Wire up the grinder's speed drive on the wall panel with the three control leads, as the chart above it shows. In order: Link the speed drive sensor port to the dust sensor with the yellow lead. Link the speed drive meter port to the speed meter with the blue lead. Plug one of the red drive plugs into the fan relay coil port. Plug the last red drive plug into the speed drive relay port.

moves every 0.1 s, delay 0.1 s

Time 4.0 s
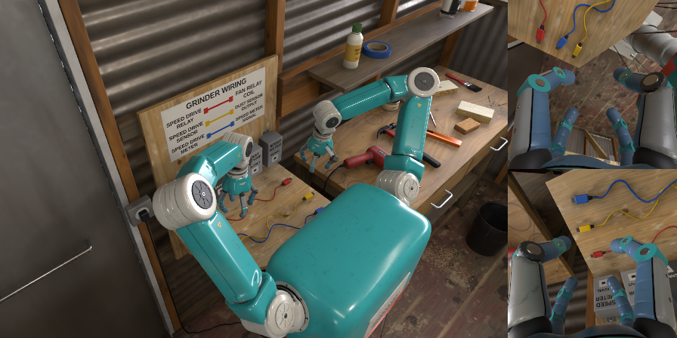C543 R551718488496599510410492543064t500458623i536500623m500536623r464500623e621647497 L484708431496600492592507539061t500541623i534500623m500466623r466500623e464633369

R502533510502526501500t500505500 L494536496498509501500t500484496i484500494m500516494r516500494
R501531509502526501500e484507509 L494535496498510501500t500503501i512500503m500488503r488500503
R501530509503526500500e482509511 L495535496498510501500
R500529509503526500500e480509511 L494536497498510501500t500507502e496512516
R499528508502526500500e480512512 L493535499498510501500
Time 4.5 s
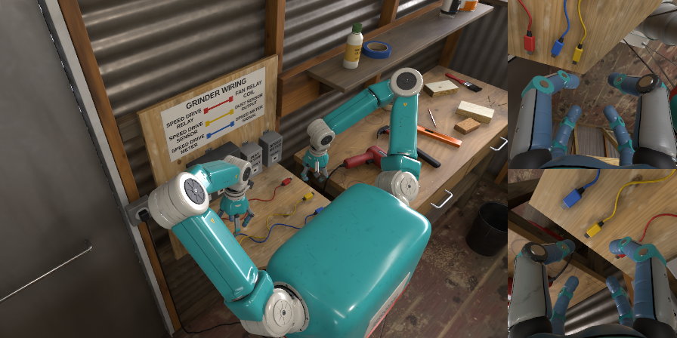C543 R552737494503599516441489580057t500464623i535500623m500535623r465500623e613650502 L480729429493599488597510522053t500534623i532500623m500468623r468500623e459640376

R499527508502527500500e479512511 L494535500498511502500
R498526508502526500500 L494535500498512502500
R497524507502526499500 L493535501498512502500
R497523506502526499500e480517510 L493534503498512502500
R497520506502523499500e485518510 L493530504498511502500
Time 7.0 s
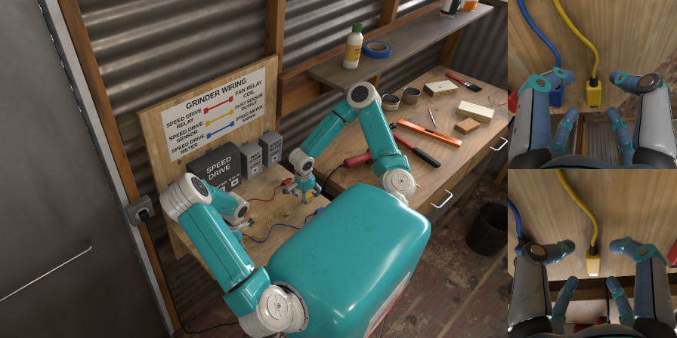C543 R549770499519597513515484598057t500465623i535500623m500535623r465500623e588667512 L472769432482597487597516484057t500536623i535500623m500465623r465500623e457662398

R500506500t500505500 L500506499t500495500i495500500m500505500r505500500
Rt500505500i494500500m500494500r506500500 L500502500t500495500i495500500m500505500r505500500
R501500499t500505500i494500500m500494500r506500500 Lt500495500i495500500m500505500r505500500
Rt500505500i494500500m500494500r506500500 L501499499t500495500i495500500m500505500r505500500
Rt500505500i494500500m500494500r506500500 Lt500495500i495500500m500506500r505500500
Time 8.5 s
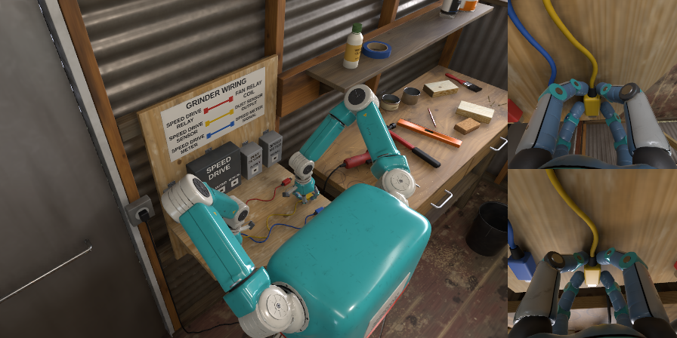C543 R549773498518597513515484598023t500485623i515500623m500521623r478500623e586670513 L472772432482597487597516484024t500515623i515500623m500478624r477500624e457665399

Rt500515491i477500485m500475486r525500486 Lt500484491i479500486m500525486r526500486
R500499500i478500486r524500487 Lt500483490i477500485m500526485r527500485
Lt500485491i478500486
Ri479500487 Lr525500486
hold
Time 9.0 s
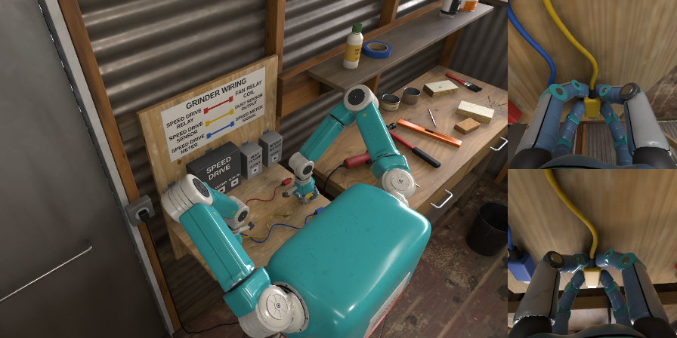C543 R549774498518597513515484598019t500487621i513500621m500519622r480500622e586671513 L472772432482597487597516484019t500513622i513500622m500481623r480500623e457665400

hold
R500488500500499500500 L501489500
R500477499500497500500 L501479501500502500500
R500476498500489500500e508484495 L502476502500510500500
R499480499500479500500e505486494 L504480502500518500500
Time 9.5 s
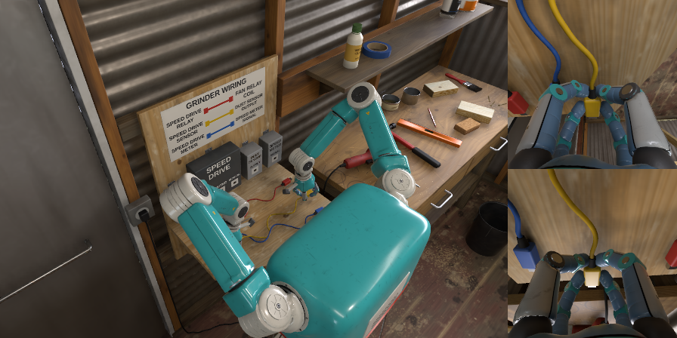C543 R549768498518597514511484598019t500487621i513500621m500519622r480500622e588668512 L472767432481597487597516481019t500513622i513500622m500481623r480500623e457662398

R497483499501475499500 L505483506500522500500
R495485498501475499500 L506485509500523500500
R493486498500475500500 L509487512500523500500
R491488498500474500500 L511489515500523500500e507497504
R489490498500474500500 L514491520500523500500
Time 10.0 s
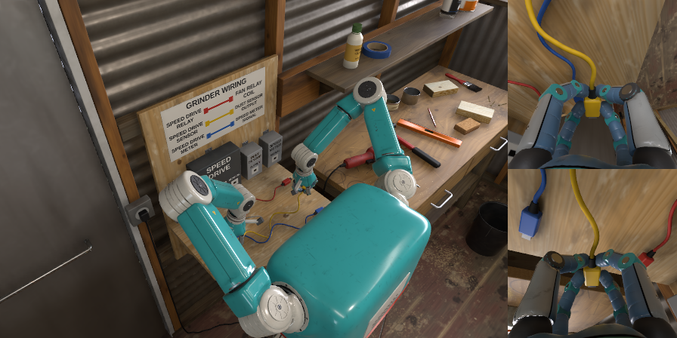C543 R546760498510597521465484592019t500487621i513500621m500519622r480500622e591662510 L475759437478597496580516443019t500513622i513500622m500481623r480500623e457658396

R487491498500475500500 L515492523501523500500
R485492498501475500500 L516494526501523500500
R483493498501475500500 L518495529500523500500
R481495498500475500500e492497497 L519496531500523500500
R480496499500475500500 L520497533501523500500m499525486
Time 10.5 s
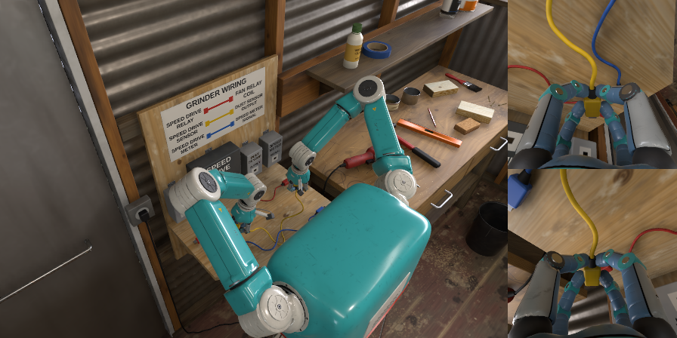C543 R537756497499597523426483565019t500487621i513500621m500519622r480500622e590661509 L484756452478597506548516414019t500513622i513500622m500481623r480500623e462660401

R478497499501475500500t500513493i479501487m499476486r524501486 L519497535501523500500
R478498500500474500500 L519498536500523500500m499525486e514515516
R478498501500474500500 L517500535500523500500m499525486
R479499502500476500500 L514500534501522500500m499525486
R480500503501480500500 L510500530501517500500m499525486r526500485
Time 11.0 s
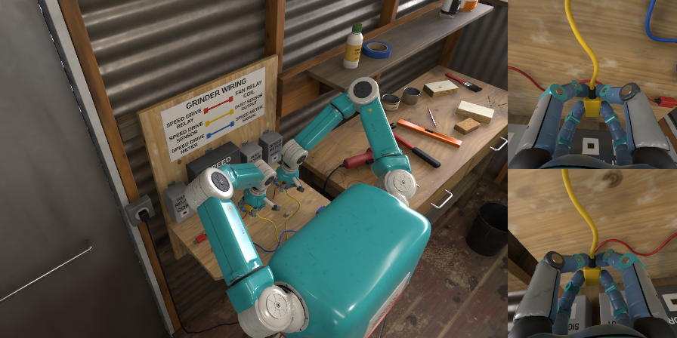C543 R524756498488597520404483523019t500487621i513500621m500519622r480500622e586661508 L494756472482597514507516402019t500513622i513500622m500481623r480500623e469668409

R481501504500485500500 L506501526501511500500m498525486
R484501507500492500500i479501487m499476486r524501486 L502501521501505500500m498525486
R487501508i479501487m499476486r524501486e490503499 L499501515m498525486
R493500504i479501487m499476486r524501486 L499500507m498525486
Ri479501487m499476486r524501486 Lm498525486
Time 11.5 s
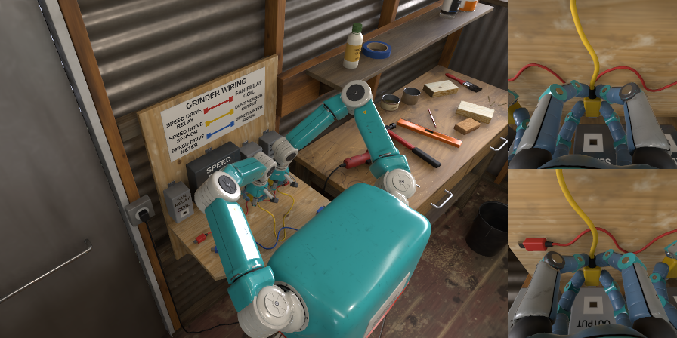C543 R516757501485597518401484505019t500487621i513500621m500519622r480500622e581664509 L496757483484597517493516402019t500513622i513500622m500481623r480500623e473677415

Ri479501487m499476486r524501486 Lm498525486
Ri479501487m499476486r524501486 Lm498525486
R499498500500499500500i479502488m499476486r524502486 L498497501m498525486
R495494505499499500500i479502488m499476486r524502486 L491490508500501500500m498525486
R490491511498500499500i479502487m499476486r524502486 L485485515501501499500m498525486
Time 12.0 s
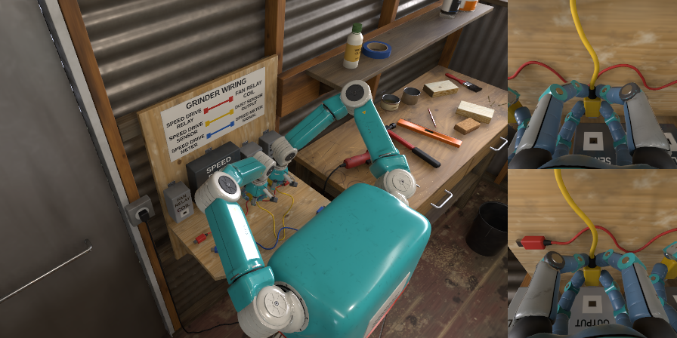C543 R515757502484597517401484504019t500487621i513500622m500519622r480500622e581664509 L494756485484597518493517402019t500513622i513500622m500481623r480500623e473677415

R487493514i479502487m499476486r524502486 L484489517m498525486
R486497514i479502487m499476486r524502486 L485495515m498525486
R489499512i479502487m499476486r524502486 L489498513t499486492m498525486
R492498510i479502487m499476486r524502486 L492498510m498525486
R494498507i479502487m498476486r524502486 L494498507m498525486
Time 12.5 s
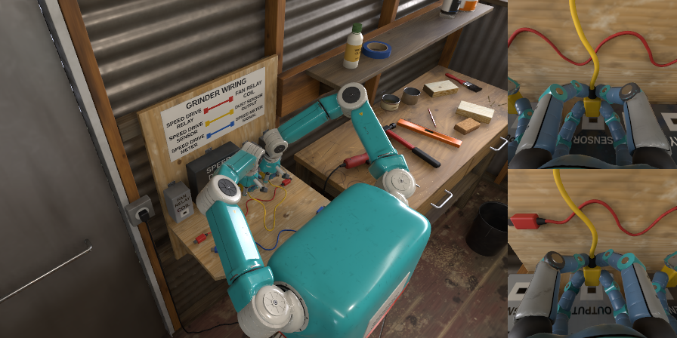C543 R508755509486598516401485505019t500487621i513500622m500519622r480500622e578667509 L487753492485597518492517402019t500513622i513500622m500481623r480500623e473682416

R495498505i479502487m498476486r524502486 L495499506m498525486e500511502
R495498505i479502487m498476486r524502486 L496499505m498525486e500512503
R496499504i479502487m498476486r524502486 L495498505m498525486e501508502
R498499503i479502487m498476486r524502486 Lm497525486e500505501
Ri479502487m498476486r525502486 Lm497524486
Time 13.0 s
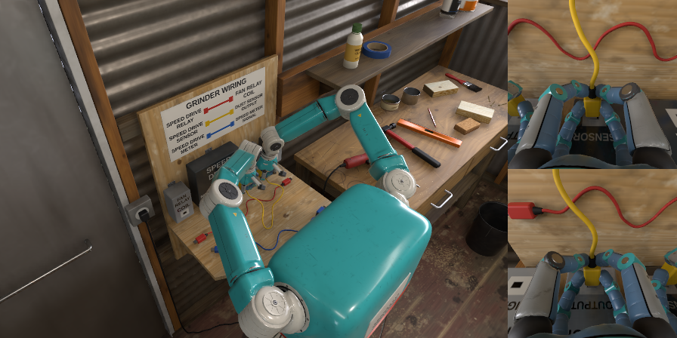C543 R506755512486598516401485505019t500487621i513500622m500519622r480500622e577669509 L485753495486597518492517402019t500513622i513500622m500481622r480500623e474686417

Ri479502487m498476486r524502486 Lm497524486
Ri479502487m498476486r524502486 Lm497524486
Ri479502487m498476486r525502486 Lm497524486
Ri479502487m498476486r525502486 L495498504m497524486
Ri479502487m498476486r525502486 L499498500m497524486
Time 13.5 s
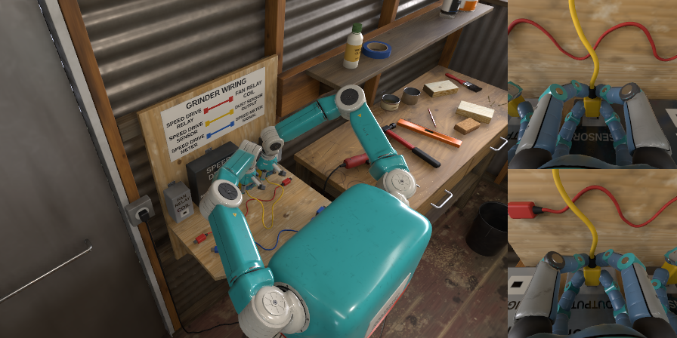C543 R506755512486598516401485505019t500487621i513500622m500519622r480500622e576669509 L485753495486597517492517402019t500513622i513500622m500481622r480500623e474687417

Ri479502487m498476486r525502486 L502498495m497524486
R499499501i479502487m498476486r524502486 L503499494t499486492m497525486
Ri479502487m498476486r524502486 L502499496t499486492i479500487m497525486
Ri479502487m498476486r524502486 L499499499t499486492m497525486
Ri479502487m498476486r525502486 L498499501t499486492m497525486
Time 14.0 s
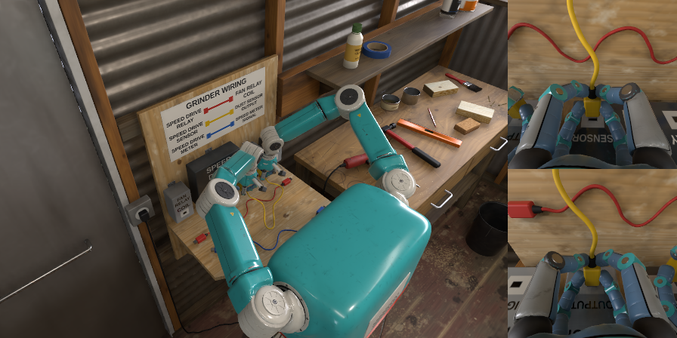C543 R505755512486598516401485505019t500487621i513500622m500519622r480500622e576669509 L486753493485597519492518402019t500513622i513500622m500481623r480500623e472685416

Ri479502487m498476486r524502486 L497499503t499486492m497525486
Ri479503487m498476486r524502486 L497499504t499486492m497525486
Ri479503487m498476486r524503486 L497499504t499486492m497525486
Ri479503487m498476486r524503486 L497498504t499486492m497525486
Ri479503487m498476486r525503486 L497498503t499486492m497525486
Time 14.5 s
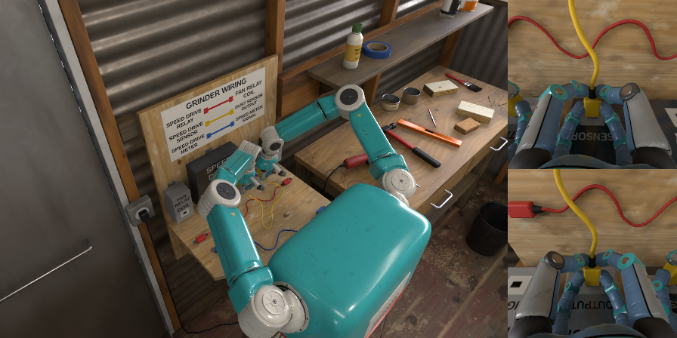C543 R505755512486598516401485505019t500487621i513500622m500519622r480500622e576669509 L484753495485597518492517402019t500513622i513500622m500481623r480500623e473686417

Rt499512493i479503487m498476486r525503486 Lt499486492m497525486
Ri479503487m498476486r525503486 Lt499486492m497525486
Ri479503487m498476486r524503486 Lt499486492m497525486
Ri479503487m498476486r524503486 Lt499486492m497525486
Ri480503487m498476486r524503486 Lt499486492m497525486
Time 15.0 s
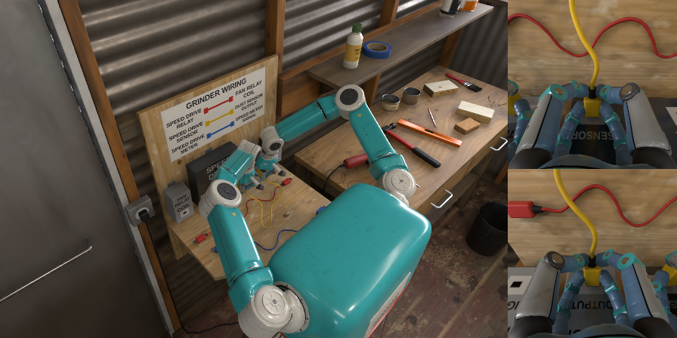C543 R505755512486598516401485505019t500487621i513500622m500519622r480500622e576669509 L484753495485597518492517402019t500513622i513500622m500481623r480500623e473687417

Ri480503487m498476486r524503486 Lt499486492m496525486e496508500
Ri480503487m498476486r524503486 Lt499486492m496525486
R497499503i480503487m498475485r525503485 L497498504t499486492m496525486e499510500
R494499506i480503487m498476486r524503486 L494498507t499486492m496525486r526500484e503512503
R493499508i480503488m498475486r524503486 L492499509t499486492m496525486r526500485
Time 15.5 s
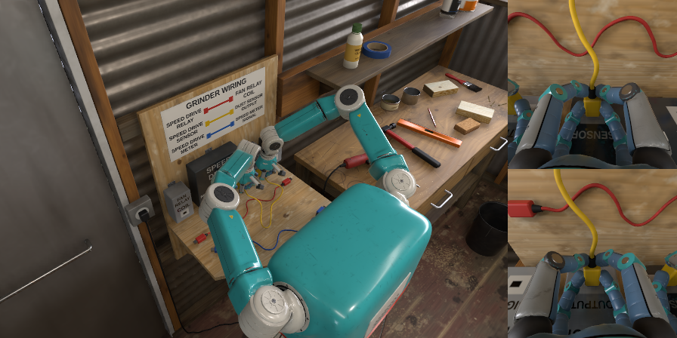C543 R505755513486598516401485505019t500487621i513500622m500519622r480500622e576669509 L484753496485597518493517402019t500513622i513500622m500481623r480500623e473690417

R492499509i480503487m497476486r524503486 L490499510t499486492m496524486
R491499510i479503487m497476486r524503486 L490499510t500485491i478500486m500525486r525500486
Ri479503487m497476486r524503486 L492499509
Rt500514492i478500486m500476487r523500488
R494499506500500501500
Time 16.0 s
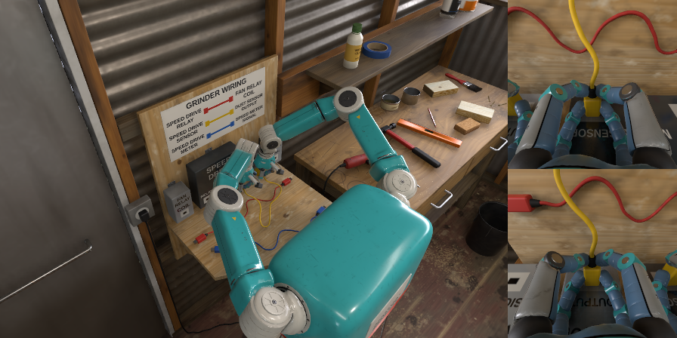C543 R504755514486598516401485505019t500487622i513500622m500519622r480500622e575670510 L483753497486598517493516402019t500513622i513500622m500481622r480500623e475693418

hold
hold
R497499503 L496498505
R499499501e501495498 L499498501
R501499499 L501498499
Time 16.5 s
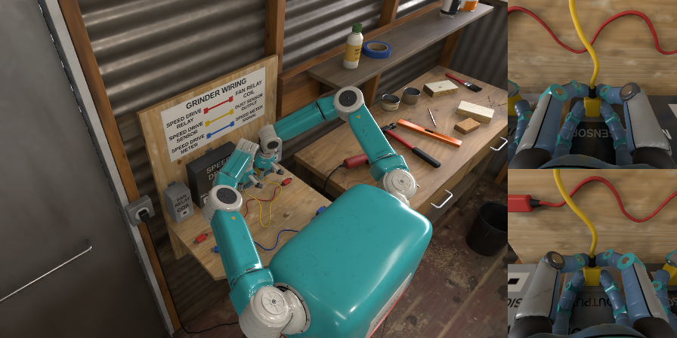C543 R504755514486598516401485505019t500487622i513500622m500519622r480500622e575670510 L483753497485597517493517402019t500513622i513500622m500481623r480500623e474693418

R502499497 L502498498
L502498498
hold
L502498498
hold
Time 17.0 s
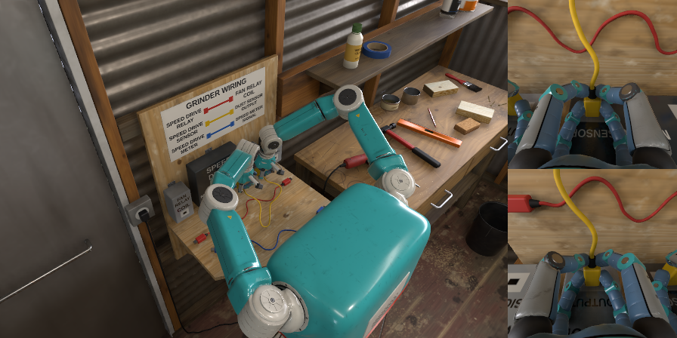C543 R504755514485598516401484505019t500487621i512500622m500519622r480500622e576669509 L483753497485597518493518402019t500513622i513500622m500481623r480500623e472691417

Rt500510494i483500490m500481491r518500491 Lt500489494i483500490m500520490r520500490
R501499499t500504498i494500497m500493497r507500497 L501498499t500496498i494500497m500507497r507500497
Rt500499500i501500500m500501500r499500500 L500499500t500501500i501500500m500499500r499500500
Rt500498500i502500500m500502500r498500500 Lt500502500i502500500m500498500r498500500
R500499500t500497500i503500500m500503500r497500500 Lt500503500i503500500m500497500r497500500
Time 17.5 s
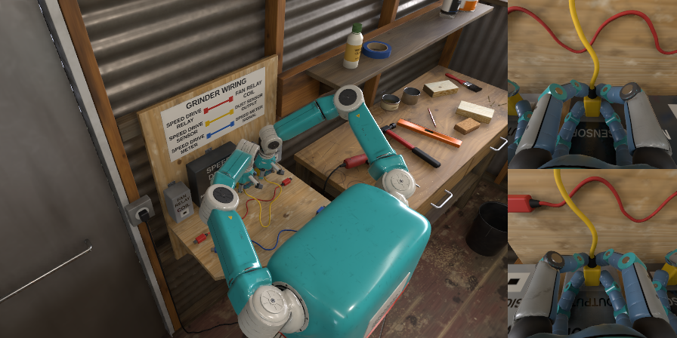C543 R504755514485598516401484505022t500486622i514500622m500521623r478500622e576669509 L483753497485597518492517402022t500514622i514500622m500479623r478500623e473692417

R500499500t500496500i504500500m500503500r496500500 Lt500504500i504500500m500496500r496500500
Rt500488500i513500500m500509500r490500500 Lt500513500i513500500m500490500r490500500
Rt500489501i512500501r489500501 Lt500511501i512500501m500489500
R501497500t500494501i507500501m500504501 L500497499t500505501i506500501m500493500r494500500
R504489497t500490501i511500501m500512500r483500500 L501491497t500509501i510500501m500486500r488500500
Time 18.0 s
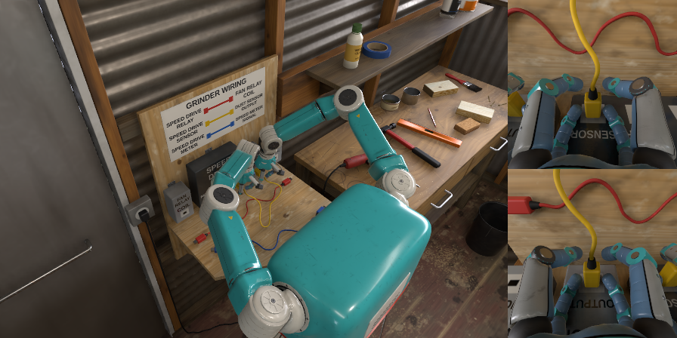C543 R504755513485598516401485505041t500474622i525500622m500528623r471500623e575669509 L483753497485597518492517402042t500526623i525500623m500471623r470500623e473692417

R509480492i510500500m500512500r483500499 L504484493t500509500i510500500m500485499r486500499
R518477483500503500500t500492500m500506500r489500499 L508479484m500485499r486500499
R526479477500507500500r501500500 L510478476500499500500m500493499r497500500
R527484478500514500500i502500500m500498500r508500501e515479493 L507481472499493500500m500505500r505500500
R526489481500521499500 L504487470499486500500m500508501r507500501
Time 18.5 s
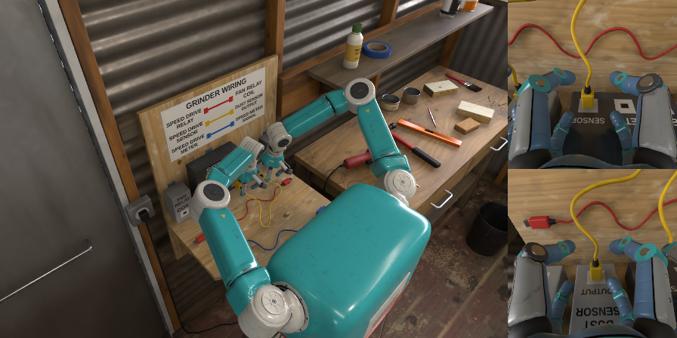C543 R513746506486598517402484513059t500465623i535500623m500537623r457500623e583662508 L486745489485597519494518402066t500535623i535500623m500456622r458500623e467684414

R526492482500524499500 L501491468499483500500m500508501
R528494481500525500500r503500500 L498493466499483500500
R531495480500525500500 L495494465499484500500
R532497480500525500500 L492496465499484500500r501500500
R533499481500525500500e509489494 L490499466500485499500
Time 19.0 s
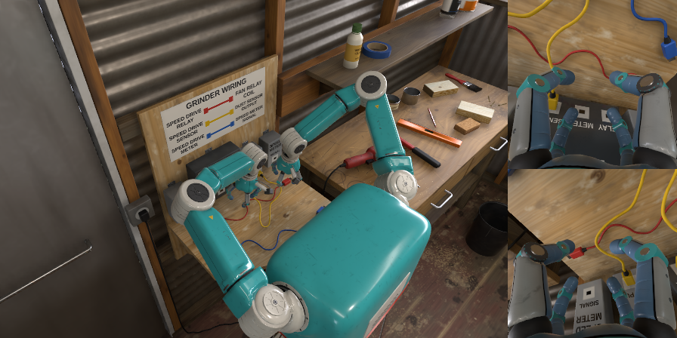C543 R528743496496598522418484555058t500464623i536500623m500536623r464500623e589654504 L485741471480597512524517404058t500535623i536500623m500464623r464500623e458675406

R533501482500525500500 L488502467500486499500
R533504483500525500500 L487504467499486500500
R533506484500525500500 L486505468499485500500
R531509486500525500500 L485507470499485500500
R528511487500525500500 L484511471499486500500
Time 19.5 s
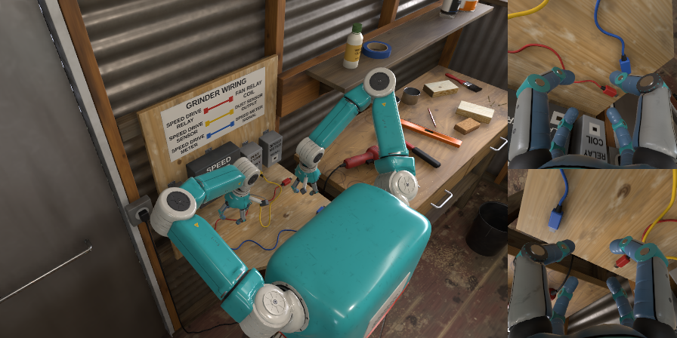C543 R547745486506597522452484586058t500464623i536500623m500536623r464500623e594650503 L477743453478597506550517415058t500535623i536500623m500464623r464500623e448672395

R525515489500525500500e497501501 L484515474499485500500
R521517490500524500500e485490490 L486518477499484500500
R515518493500521500500e476484483 L489520482499486500500
R510516496500518500500e477491488 L492519488500488500500
R506515498500512500500e486505501 L496516494500493500500
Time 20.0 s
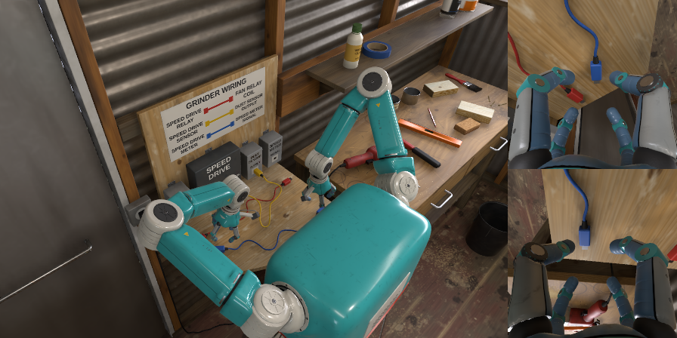C543 R558754481515597517493484598058t500464623i536500623m500536623r464500623e589647499 L470753441478597499571516432058t500535623i536500623m500464623r464500623e441675388

R504513499500506500500e494514510 L500511498500498500500
R502507499 L501506499
R500501499 L500501499
hold
hold
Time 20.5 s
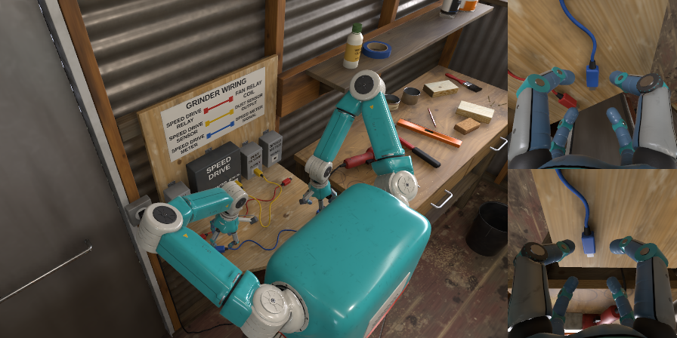C543 R559759481517597516501484599058t500464623i536500623m500536623r464500623e585650501 L469758440478597498574516435058t500535623i536500623m500464623r464500623e440678388

R501505496499497500500e469479471 L500504500
R501509495499495500500e455474459 L500509499
R500511496501495500500e467494478 L499513498
R502518498500495500500 L500517500
R504521499 L501519501500501500500
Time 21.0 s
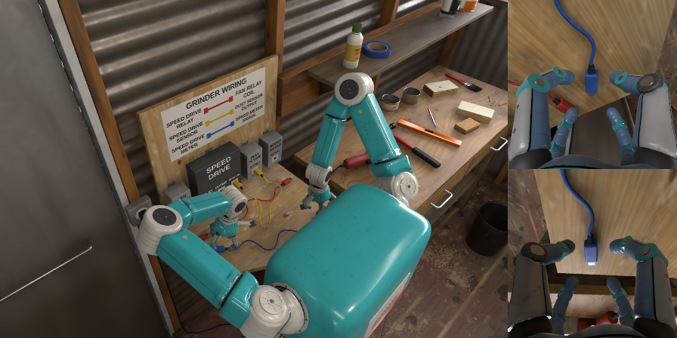C543 R559764479516597517495484599058t500464623i536500623m500536623r464500623e571644490 L468763440478597498574516435058t500535623i536500623m500464623r464500623e440680389

R501517498e493522515 L500516500
R500511498501499501500t500504500i496500500m500495500r505500500e501521518 L500512498t500496500i495500500m500505500r505500500
R501508500e503517515 L502508500
R501505500500500500500t500505500i496500500m500495500r505500500e503512511 L501505500t500495500m500505500r505500500
R500502499t500504500i496500500m500495500r505500500e504509509 Lt500496500i495500500m500505500r505500500
